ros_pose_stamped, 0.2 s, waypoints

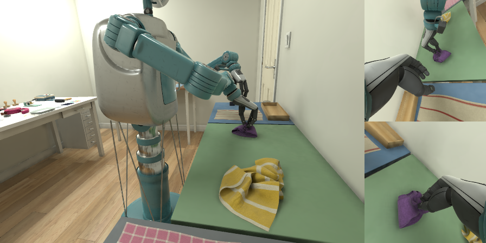R 478 22 829, -1 0 -100, 100 -4 -1, 0, tips 15 36 126, 20 51 126, 5 48 126. L 443 211 922, 0 0 -100, -57 82 -1, 31, tips 15 -24 124, 21 -70 125, 4 -70 125. Base. Camera 413 -872 1132, -24 92 -30, 97 24 -6
right_pose: {position: {x: 0.4785, y: 0.0220, z: 0.8290}, orientation: {x: -0.720, y: -0.694, z: 0.002, w: 0.002}}
right_gripper: {position: 0.0000}
right_thumb: {thumb_x: 0.0148, thumb_y: 0.0360, thumb_z: 0.1256}
right_index: {index_x: 0.0204, index_y: 0.0506, index_z: 0.1257}
right_middle: {middle_x: 0.0048, middle_y: 0.0482, middle_z: 0.1264}
left_pose: {position: {x: 0.4428, y: 0.2114, z: 0.9223}, orientation: {x: -0.299, y: 0.954, z: -0.002, w: 0.002}}
left_gripper: {position: 0.0305}
left_thumb: {thumb_x: 0.0152, thumb_y: -0.0240, thumb_z: 0.1245}
left_index: {index_x: 0.0212, index_y: -0.0695, index_z: 0.1254}
left_middle: {middle_x: 0.0040, middle_y: -0.0696, middle_z: 0.1251}
base: {forward: 0.0000, left: 0.0000, turn_left: 0.000}

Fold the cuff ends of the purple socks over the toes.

right_pose: {position: {x: 0.4756, y: 0.0224, z: 0.8248}, orientation: {x: -0.719, y: -0.695, z: 0.003, w: 0.004}}
right_thumb: {thumb_x: 0.0172, thumb_y: 0.0589, thumb_z: 0.1175}
right_index: {index_x: 0.0195, index_y: 0.0392, index_z: 0.1205}
right_middle: {middle_x: 0.0045, middle_y: 0.0411, middle_z: 0.1224}
left_pose: {position: {x: 0.4426, y: 0.2113, z: 0.9221}, orientation: {x: -0.299, y: 0.954, z: -0.002, w: 0.002}}
left_gripper: {position: 0.0306}
left_thumb: {thumb_x: 0.0152, thumb_y: -0.0241, thumb_z: 0.1245}
left_index: {index_x: 0.0212, index_y: -0.0696, index_z: 0.1254}
left_middle: {middle_x: 0.0040, middle_y: -0.0696, middle_z: 0.1257}
